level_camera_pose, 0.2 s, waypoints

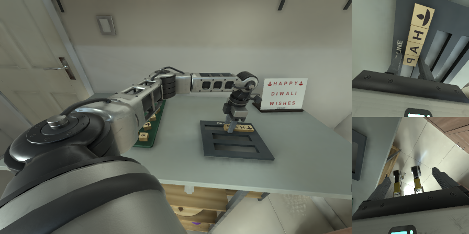R 344 210 36, 0 100 0, 61 0 -79, 110. L 244 361 404, 0 100 0, -8 0 -100, 44. Base. Head 52 37. Camera 394, 0 61 80, 100 0 0
R586552259500600500561500421110 L561590351500600500492500400044 B500500500 E500500

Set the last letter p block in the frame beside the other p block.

L561588351500600500492500400044
